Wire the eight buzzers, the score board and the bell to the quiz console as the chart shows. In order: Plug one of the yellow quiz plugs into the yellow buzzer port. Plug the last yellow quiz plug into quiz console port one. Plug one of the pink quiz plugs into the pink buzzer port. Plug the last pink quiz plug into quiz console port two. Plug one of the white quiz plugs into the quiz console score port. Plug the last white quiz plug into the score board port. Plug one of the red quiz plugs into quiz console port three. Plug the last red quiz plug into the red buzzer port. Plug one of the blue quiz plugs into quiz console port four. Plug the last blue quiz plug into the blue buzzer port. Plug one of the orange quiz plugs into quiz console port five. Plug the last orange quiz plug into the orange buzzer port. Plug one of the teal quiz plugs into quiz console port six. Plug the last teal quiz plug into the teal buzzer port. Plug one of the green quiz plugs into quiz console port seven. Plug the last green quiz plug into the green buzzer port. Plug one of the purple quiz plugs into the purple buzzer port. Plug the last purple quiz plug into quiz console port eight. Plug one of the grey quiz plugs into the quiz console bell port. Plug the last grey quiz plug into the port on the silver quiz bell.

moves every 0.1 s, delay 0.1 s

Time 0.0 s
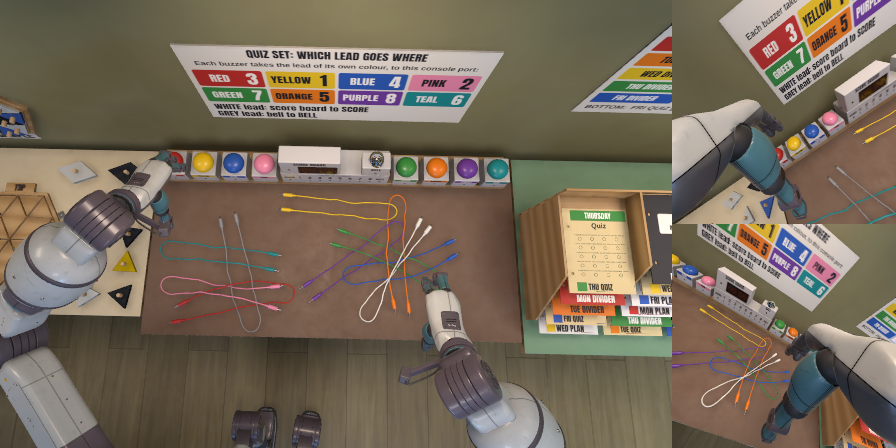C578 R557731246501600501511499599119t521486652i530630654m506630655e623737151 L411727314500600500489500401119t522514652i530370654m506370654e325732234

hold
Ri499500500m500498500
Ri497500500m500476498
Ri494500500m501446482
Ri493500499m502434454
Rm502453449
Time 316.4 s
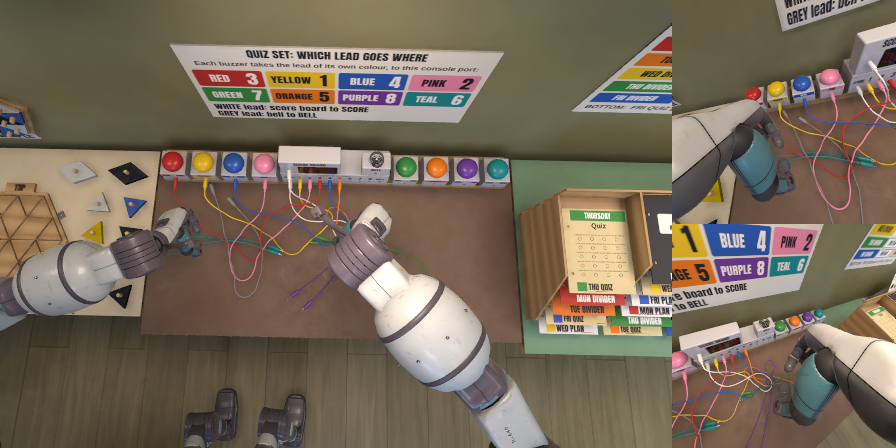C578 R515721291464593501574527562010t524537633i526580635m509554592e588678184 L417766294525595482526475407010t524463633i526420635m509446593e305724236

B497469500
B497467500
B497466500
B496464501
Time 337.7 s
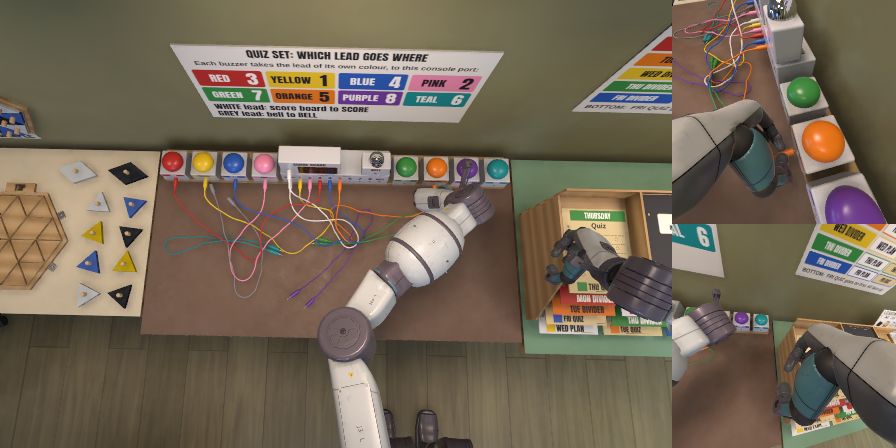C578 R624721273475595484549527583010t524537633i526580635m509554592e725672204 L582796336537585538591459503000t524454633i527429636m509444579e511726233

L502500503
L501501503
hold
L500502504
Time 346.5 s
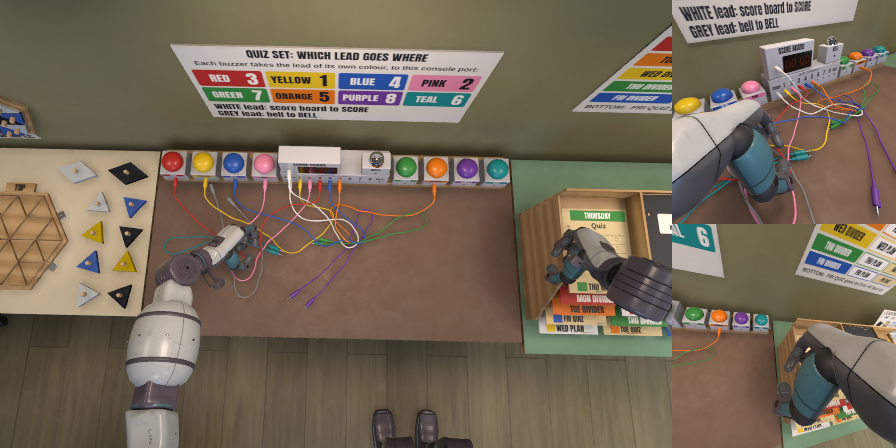C578 R624721273475595484549527583010t524537633i526580635m509554592e725672204 L443792290542590487471500404010t524464633i526420636m509446593e424708168

hold
hold
hold
hold
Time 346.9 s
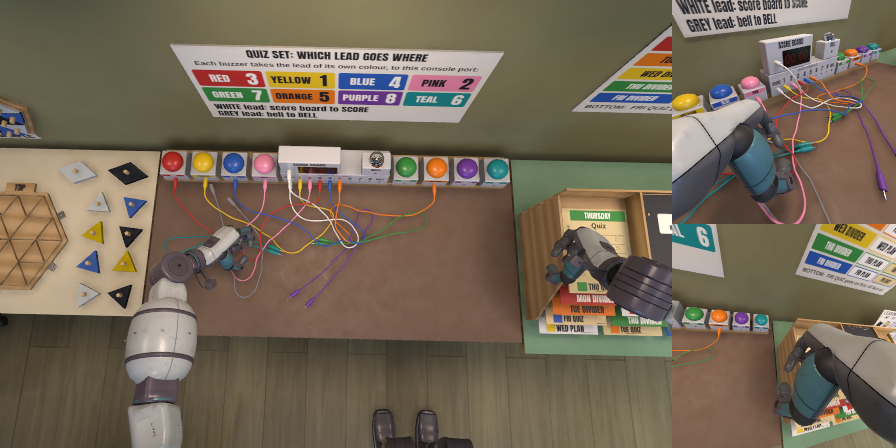C578 R624721273475595484549527583010t524537633i526580635m509554592e725672204 L443793290542590487470500404010t524464633i526420636m509446593e425709168

L509504499500502500500
L519508498500504500500
L528511497500505501500
L530511497501505501500
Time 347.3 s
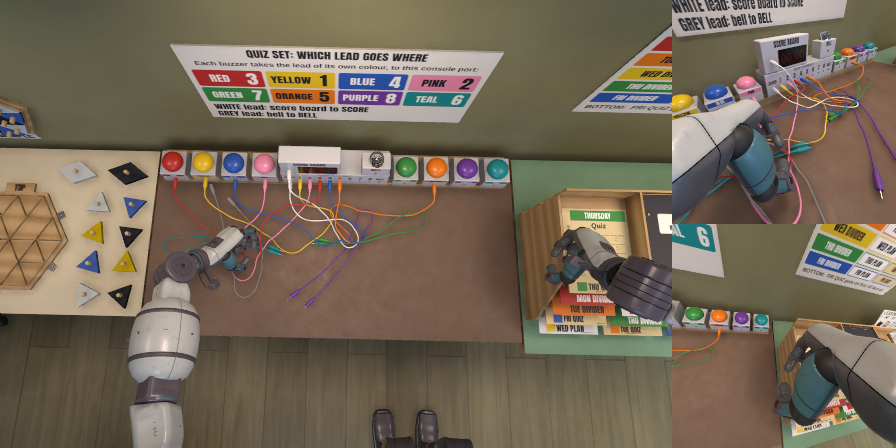C578 R624721273475595483549527583010t524537633i526580635m509554592e725672204 L447795290542590485467500406010t524464633i526420636m509446593e425710169

L526514497501505500500
L519516497500504500500
L509516499
L504515499
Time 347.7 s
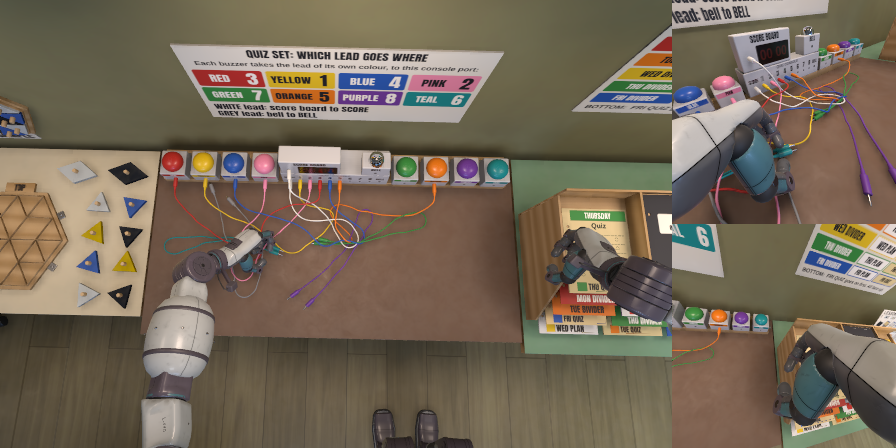C578 R624721273475595484549527583010t524537633i526580635m509554592e725672204 L457801288540590483461500408010t524464633i526420636m509446593e426713170

L505511498
L511506496
L515502494
L516502492
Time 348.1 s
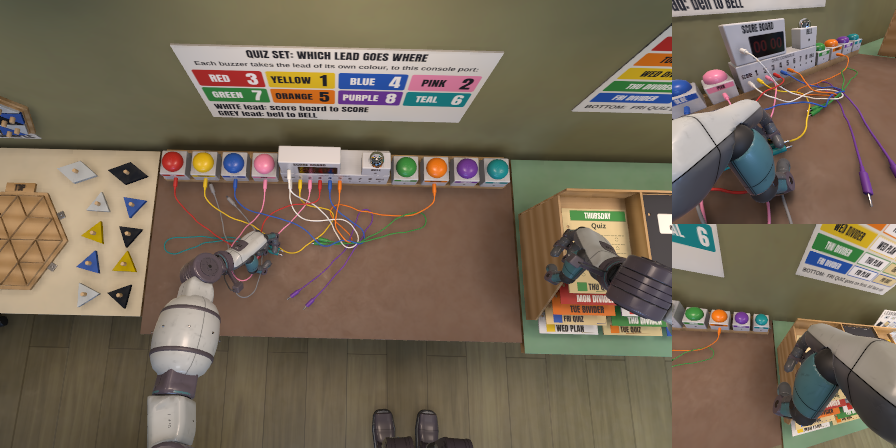C578 R624721273475595484549527583010t524537633i526580635m509554592e725672204 L461805287540590483461500408010t524464633i526420635m509446593e426714169

L515503492
L513503493
L511504494e498496497
L511505494
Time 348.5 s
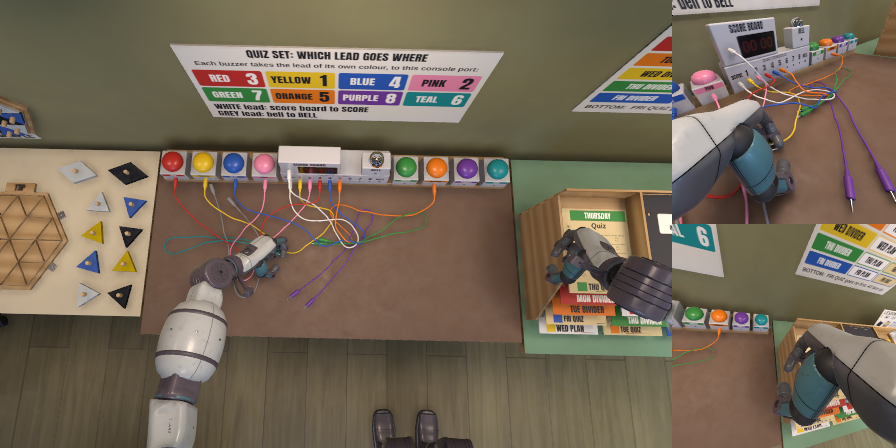C578 R624721273475595483549527583010t524537633i526580635m509554592e725672204 L466806284540590483462500408010t524464633i526420635m509446593e425713167

L510505495
L508507495
L504504498
hold
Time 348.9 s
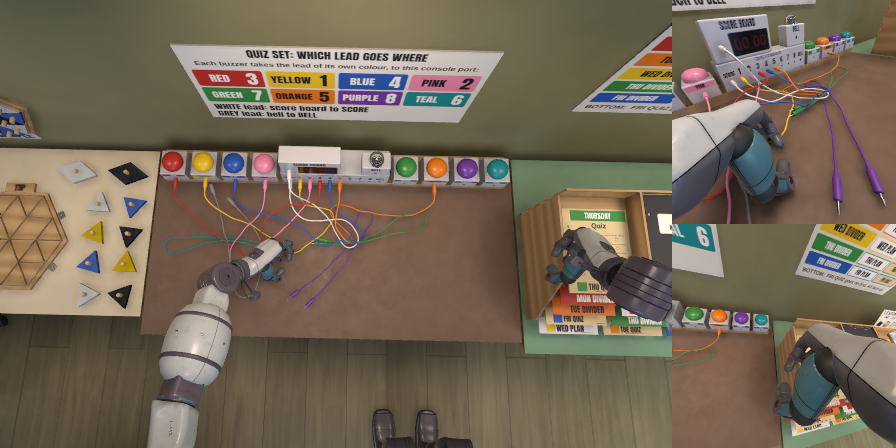C578 R624721273475595484549527583010t524537633i526580635m509554592e725672204 L469808282540590483462500408009t524463632i526420635m509446593e425713167

hold
L501494500t501501501
L501485500
L497476502
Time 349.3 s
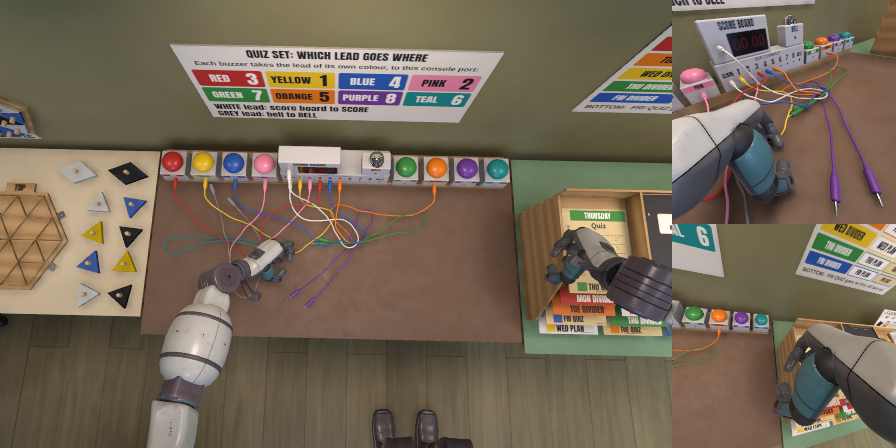C578 R624721273475595483549527583010t524537633i526580635m509554592e725672204 L469804283540590483462500408010t525464633i526420635m509446593e424712166

L491474503
L483478506
L475485509
L469491512
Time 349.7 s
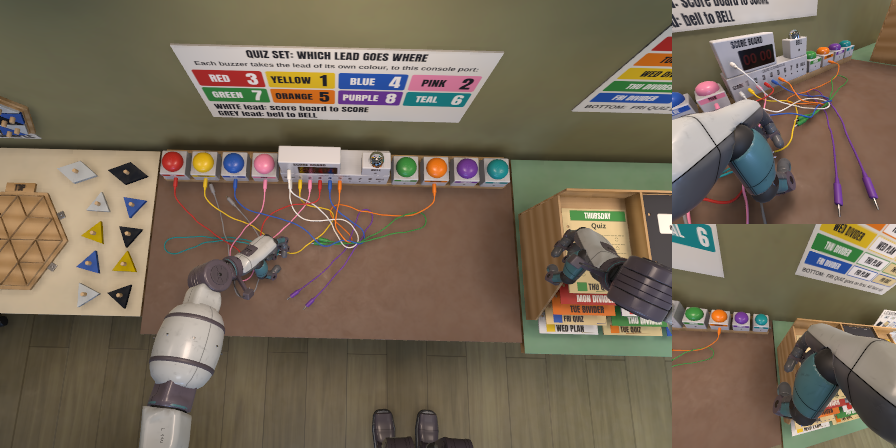C578 R624721273475595484549527583010t524537633i526580635m509554592e725672204 L463796284540590484462500408010t525464633i526420635m509446593e423709165

L466494513e504500511
L466495513
L467495513
L473495511
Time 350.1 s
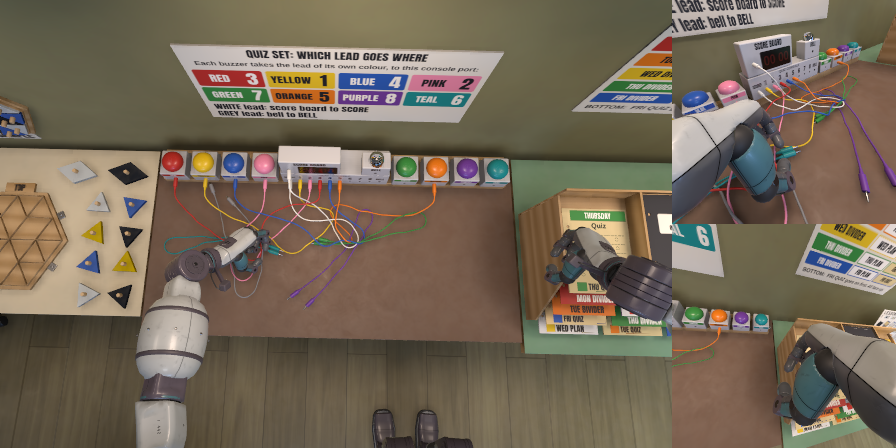C578 R624721273475595484549527583010t524537633i526580635m509554592e725673204 L448794290540590483462500408010t525464633i526420635m509446593e425710170

L480497508
L489499504
hold
hold
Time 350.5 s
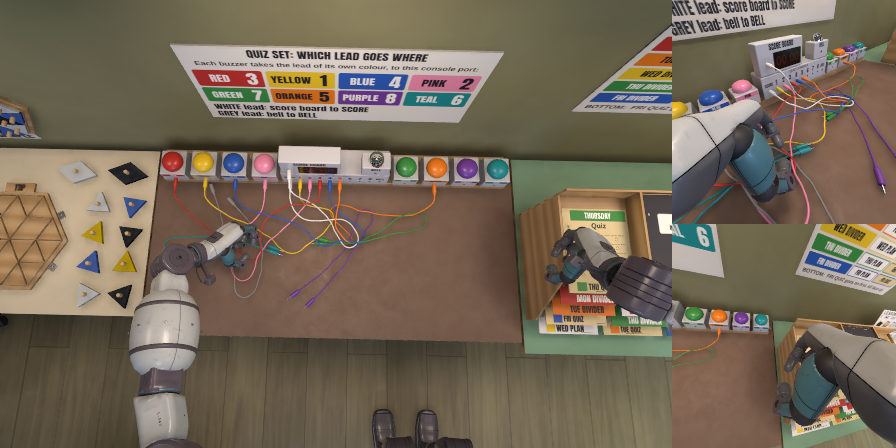C578 R624721273475595484549527583010t524537633i526580635m509554592e725672204 L444793292540590483461500408010t525464633i526420635m509446593e427711173

hold
L508504497500499500500
L517508495
L525512492500499500500
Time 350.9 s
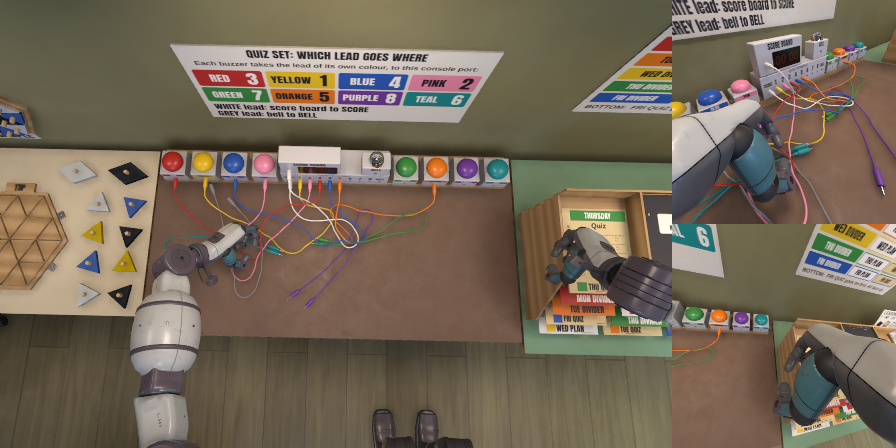C578 R624721273475595483549527583010t524537633i526580635m509554592e725673204 L449795291540590484462500407010t525464633i526420635m509446593e426711171

L526512492500499500500
L523514492
L518514494500499500500e499500497
L510515497
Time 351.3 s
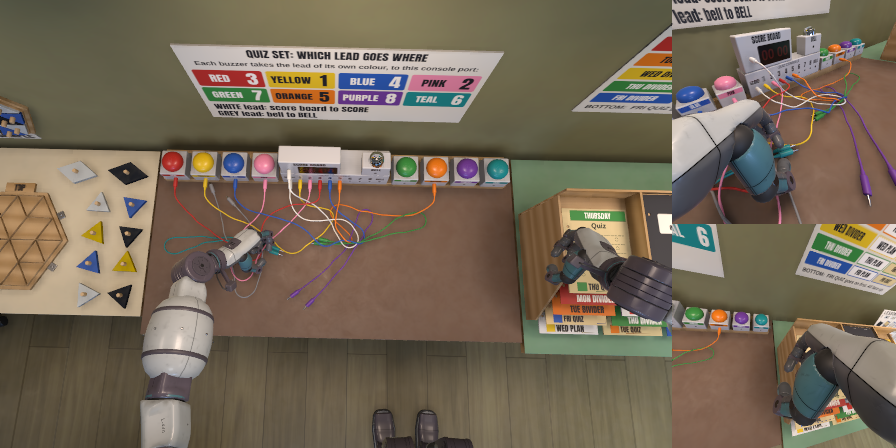C578 R624721273475595484549527583010t524537633i526580635m509554592e725672204 L457801288540590484463500407010t525464633i526420635m509446593e425712169

L504514499
L501514500
L501511500
L505506498
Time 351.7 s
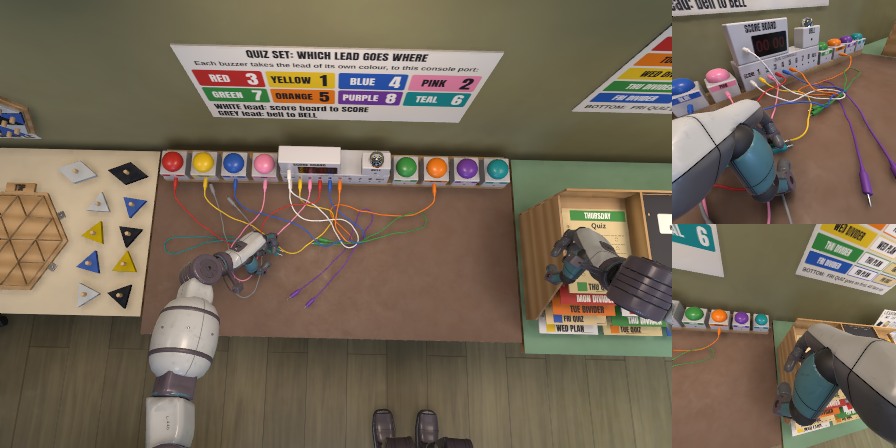C578 R624721273475595484549527583010t524537633i526580635m509554592e725672204 L458805288541590484464500407009t525464633i526421634m509446593e426714170

L511504495t499500500
L515504493
L516504493i499498502
L516504492i499497502
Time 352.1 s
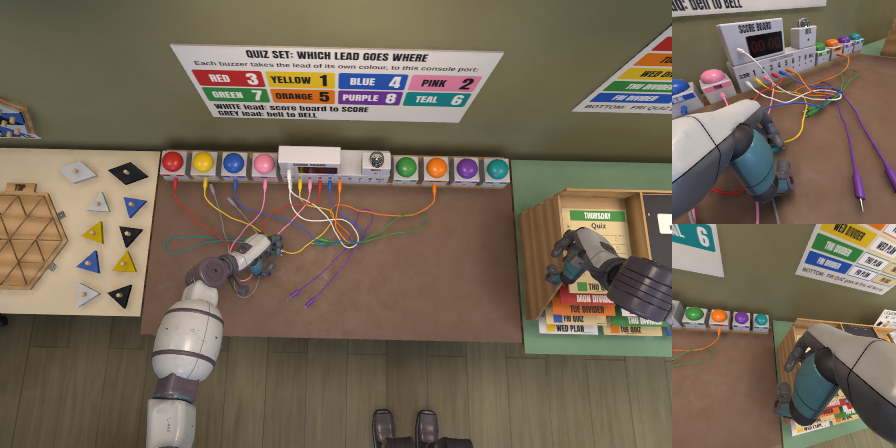C578 R624721273475595483549527583010t524537633i526580635m509554592e725672204 L464806285540590484464500407010t524464633i526420635m509446593e425713168

L516502493
L515500494i500499500
L516499494i500501500
L515500494e498495498
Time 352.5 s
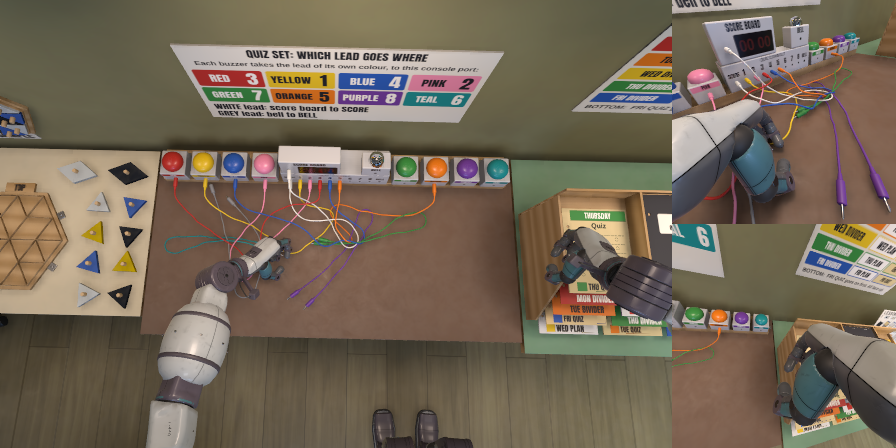C578 R624721273475595483549527583010t524537633i526580635m509554592e725672204 L469806283540590484464500407011t524464633i526419636m509446593e425713166

L513500495
L508500497
hold
hold
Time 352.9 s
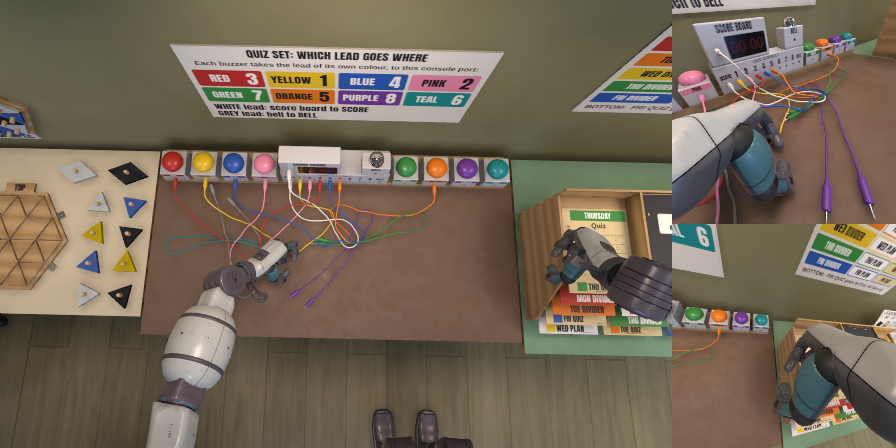C578 R624721273475595483549527583010t524537633i526580635m509554592e725672204 L473806282540590484464500407010t524464633i526420636m509446593e424711166

hold
L500491500
L500482500
L496474501
L490475503
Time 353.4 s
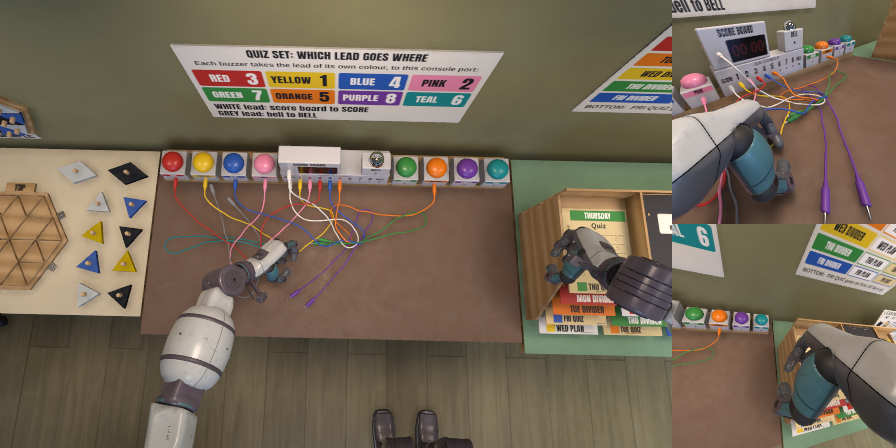C578 R624721273475595484549527583010t524537633i526580635m509554592e725672204 L473801282540590484464500407010t524464633i526420636m509446593e423709164

L480480506
L472488509
L466495511500501499500
L465498512e505502511
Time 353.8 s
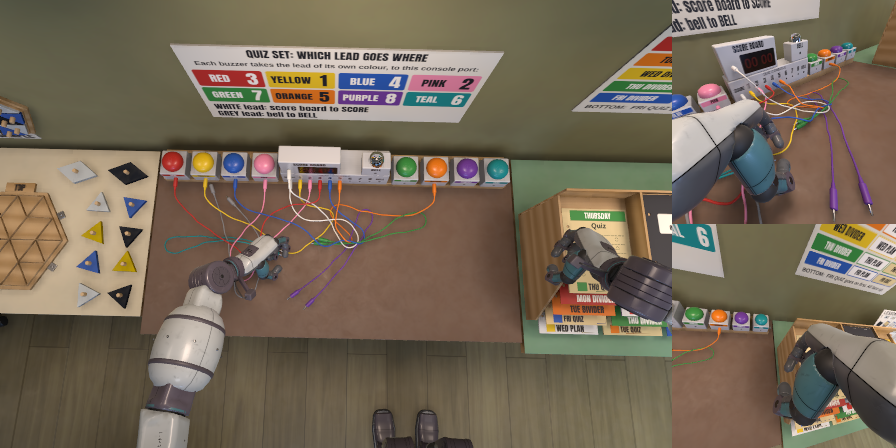C578 R624721273475595484549527583010t524537633i526580635m509554592e725672204 L462794285541590484463500407010t524464633i526420636m509446593e423708165

L464498512
L466497511
L472499508
L478499506
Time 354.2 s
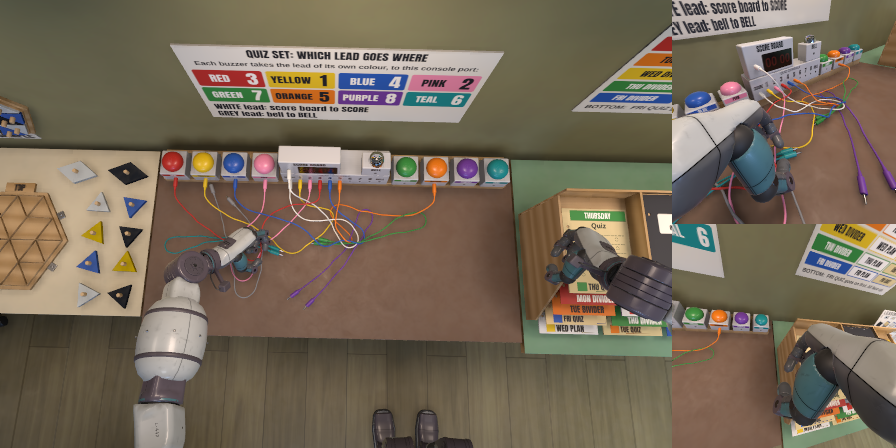C578 R624721273475595484549527583010t524537633i526580635m509554592e725672204 L449793289541590484463500407010t524464633i526420636m509446593e425710169

L488499504
L496500502
hold
hold
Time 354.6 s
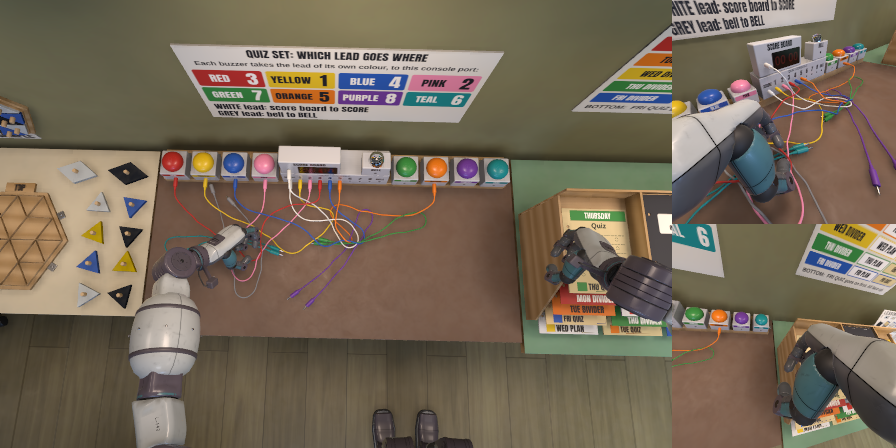C578 R624721273475595484549527583010t524537633i526580635m509554592e725672204 L446793290541590484463500407010t524464633i526420636m509446593e426710171

hold
L509505499500501500500
L520510497
L529515496500502501500
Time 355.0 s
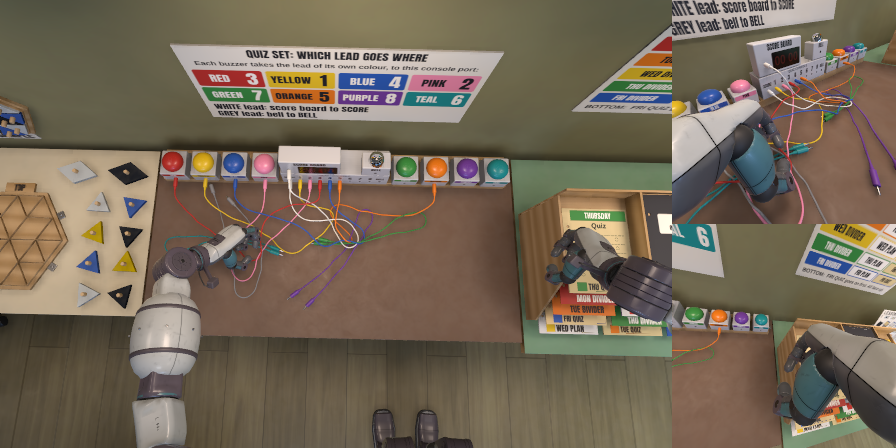C578 R624721273475595484549527583010t524537633i526580635m509554592e725672204 L448794290541590484462500407010t524464633i526420636m509446593e426711170

L529515496
L522516498500501500500e502504503
L512518498
L504517499
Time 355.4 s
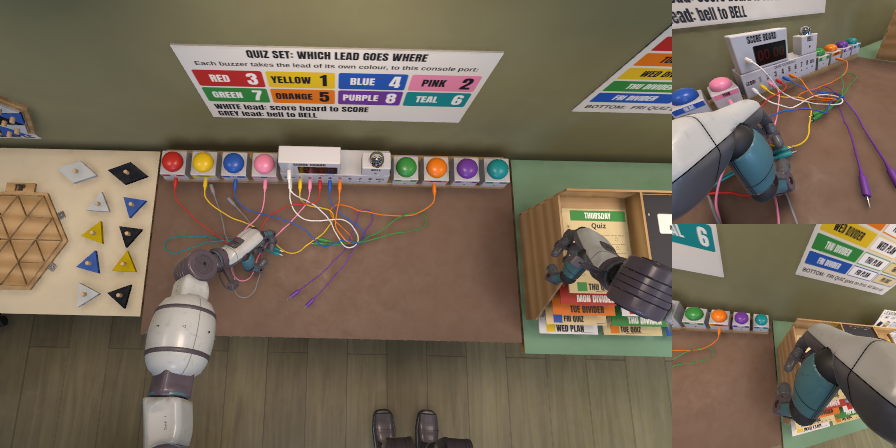C578 R624721273475595484549527583010t524537633i526580635m509554592e725672204 L458802289540590483461500408010t524464633i526420636m509446593e427713171

L501514499
L498508496
L497503492
L495503488
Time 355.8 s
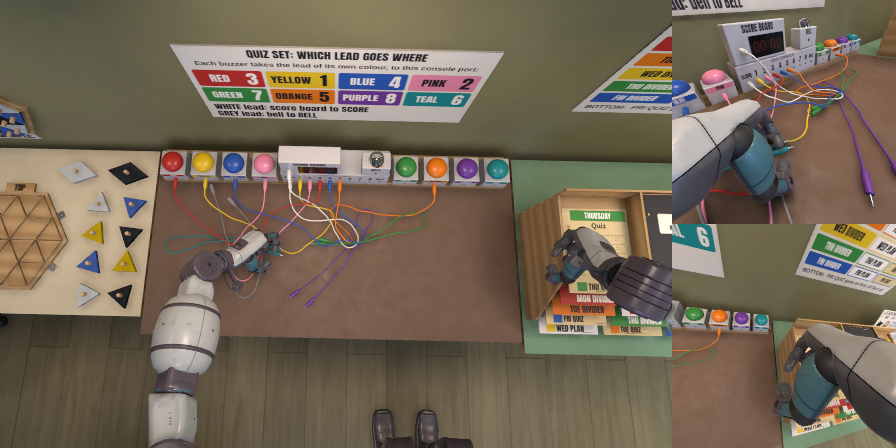C578 R624721273475595484549527583010t524537633i526580635m509554592e725672204 L458805287540590483461500408010t524464633i526421635m509446593e427714170

L494503486i500498501
L492504485
L492505484
L493505485
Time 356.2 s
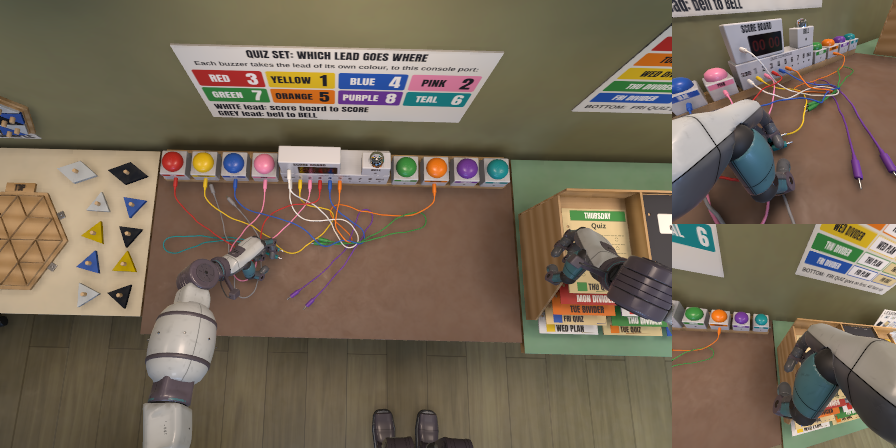C578 R624721273475595483549527583010t524537633i526580635m509554592e725672204 L455806282540590483461500408010t524464633i526420635m509446593e424713165

L493503485i499499500
L495499487
L495493491i499500500
L493483499
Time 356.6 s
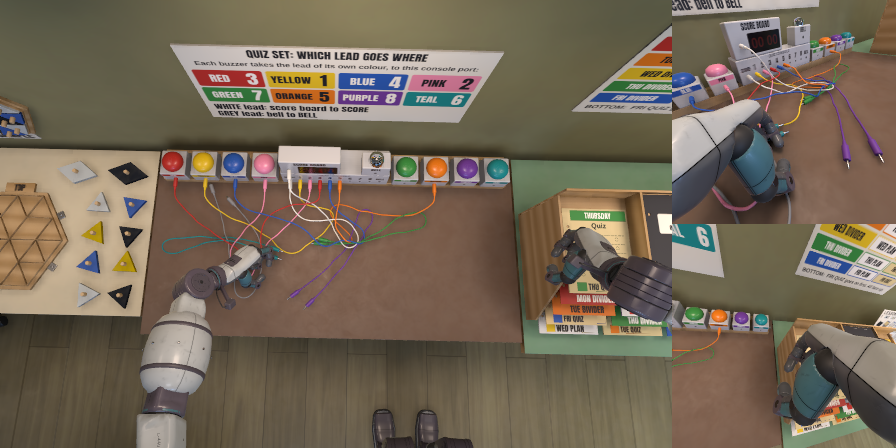C578 R624721273475595483549527583010t524537633i526580635m509554592e725672204 L453806277540590483461500408011t524464633i526419635m509446593e422711161

L491477506i500501500e498489502
L485476514
L478479520
L478485520
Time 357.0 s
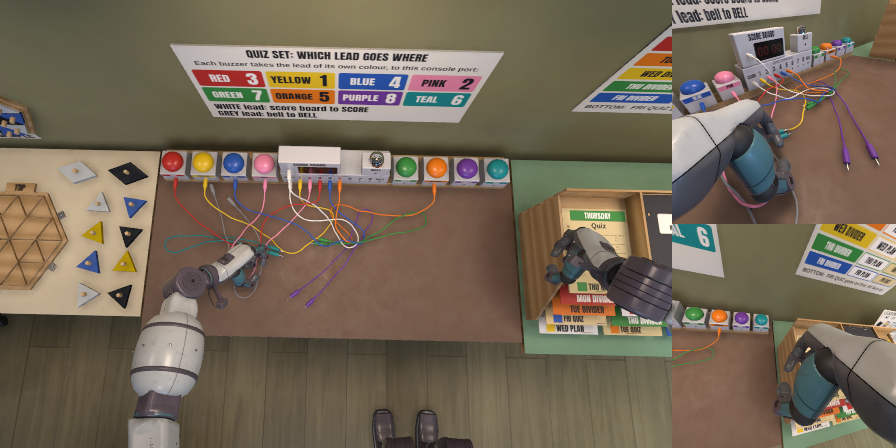C578 R624721273475595484549527583010t524537633i526580635m509554592e725672204 L448797280540590483461500408010t524464633i526420635m509446593e423708163

L483490516
L490494509
hold
hold
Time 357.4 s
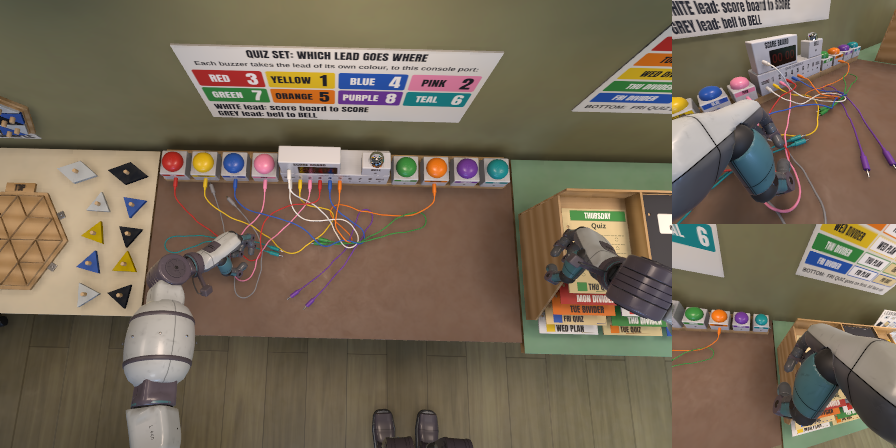C578 R624721273475595483549527583010t524537633i526580635m509554592e725672204 L442793286540590483461500408010t524464633i526420635m509446593e424709168

hold
hold
L509503501
L519506501500499500500
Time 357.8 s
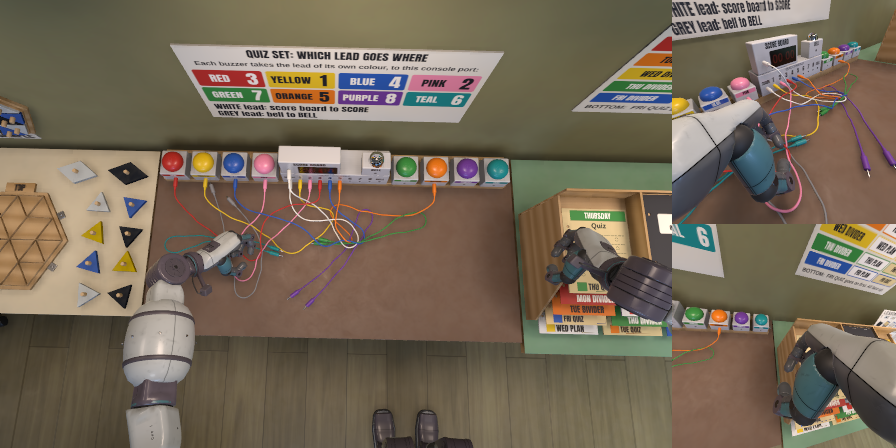C578 R624721273475595484549527583010t524537633i526580635m509554592e725672204 L442793285540590483461500408010t524464633i526420635m509446593e424709167

L528509501500498500500
L531509501500497500500
L533510501500497500500
L533511501500497500500e500499500
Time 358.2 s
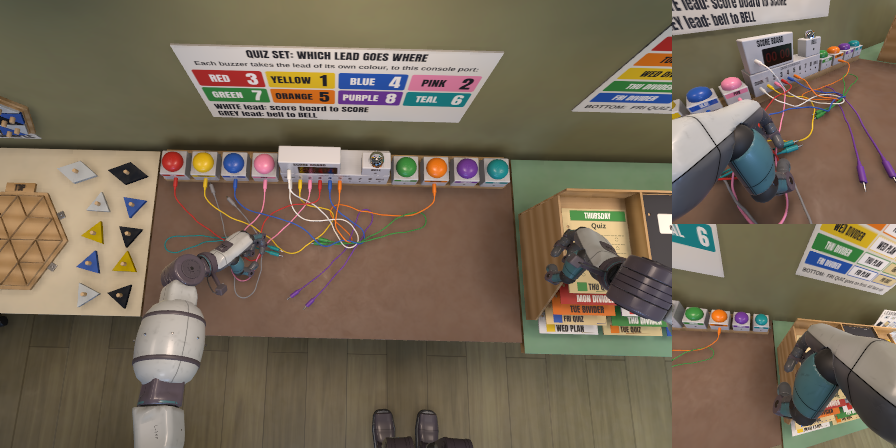C578 R624721273475595483549527583010t524537633i526580635m509554592e725672204 L455797286540590484464499407010t524464633i526420635m509446593e424710166

L528512501
L522513501501498499500
L512516500
L505516500500499500500
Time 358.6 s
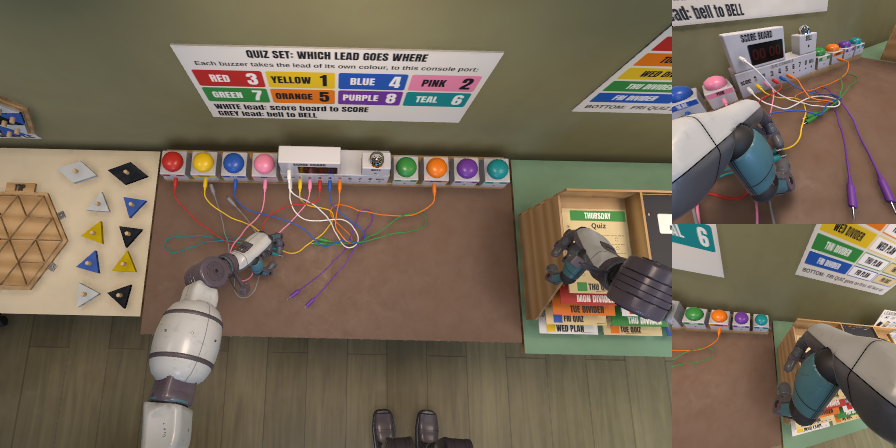C578 R624721273475595483549527583010t524537633i526580635m509554592e725672204 L465803287541590485466500406010t524464633i526420635m509446593e425711167

L500514501
L500513499
L498509495
L496505491
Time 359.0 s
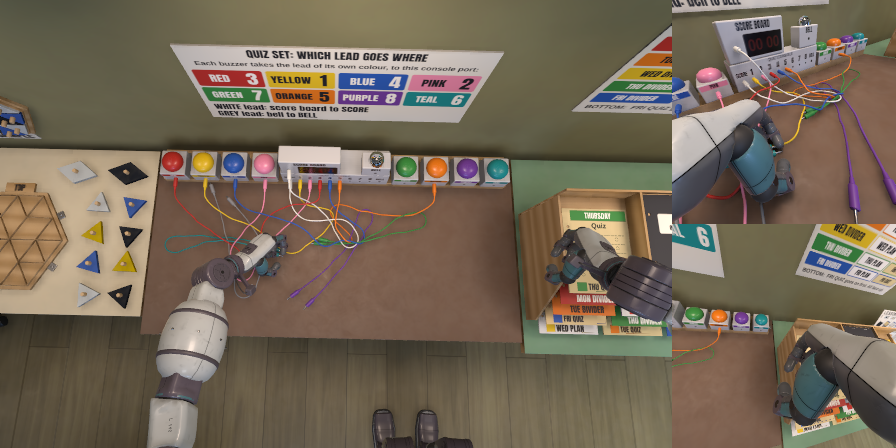C578 R624721273475595484549527583010t524537633i526580635m509554592e725672204 L465807286541590485466500406010t524464633i526420635m509446592e426713168

L493505489
L492504490
L492503490
L492503491i500499501m499500501
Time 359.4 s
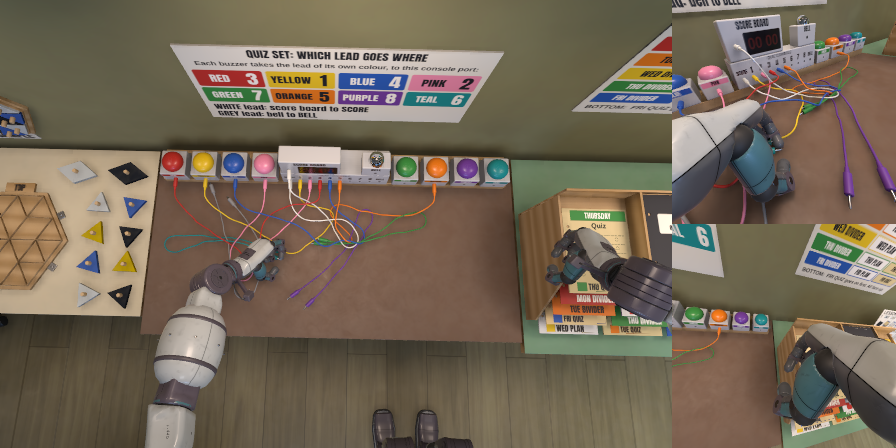C578 R624721273475595484549527583010t524537633i526580635m509554592e725672204 L462807282541590486466501406010t524464633i526420635m509446593e424712164

L494503494
L497503497
hold
Li499500500
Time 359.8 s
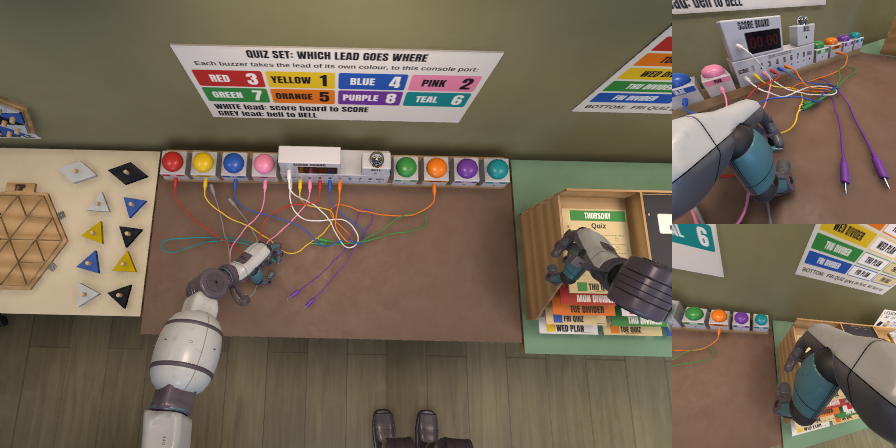C578 R624721273475595484549527583010t524537633i526580635m509554592e725672204 L461807281541590486466501406010t524464633i526420635m508446593e423712163

Lm501500500
hold
hold
hold
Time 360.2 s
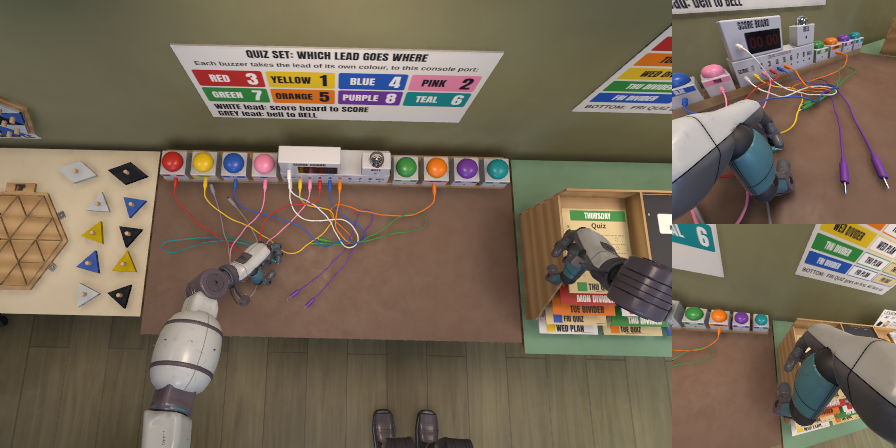C578 R624721273475595484549527583010t524537633i526580635m509554592e725672204 L461807281541590486466501406010t524464633i526420635m509446593e423712163

hold
hold
Li499500500
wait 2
L497501504
